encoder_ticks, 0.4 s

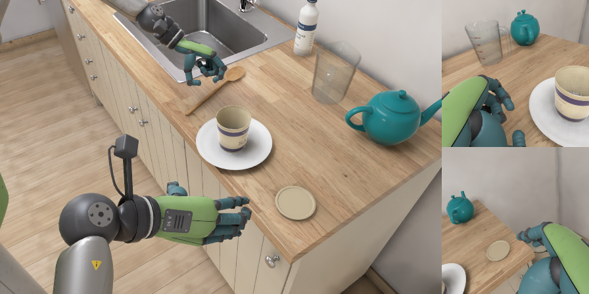R joints 70 34 -74 130 27 -78 129, 496 29 1107, 26 72 -64, 94 -34 -1, 96, tips 15 -18 120, 21 108 123, 4 112 122, -13 113 118, -28 110 98. L joints -11 110 -22 104 0 12 135, 499 452 1010, 17 -48 -86, -98 -16 -11, 18, tips 17 -23 106, 17 -69 108, 6 -43 74, -10 -40 65, -21 -39 60. Camera 498 -331 1630, 3 67 -74, 100 -4 0
2847,2437,1211,3522,2357,1162,3511,96,15,-18,120,21,108,123,4,112,122,-13,113,118,-28,110,98,1917,3302,1803,3227,2051,2186,3585,18,17,-23,106,17,-69,108,6,-43,74,-10,-40,65,-21,-39,60

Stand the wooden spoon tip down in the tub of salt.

2847,2437,1211,3522,2357,1163,3511,96,15,-18,120,21,111,121,4,112,122,-13,112,118,-28,110,98,1787,3304,1922,3104,1985,2353,3489,16,17,-24,106,17,-70,108,6,-43,74,-10,-40,66,-21,-39,59
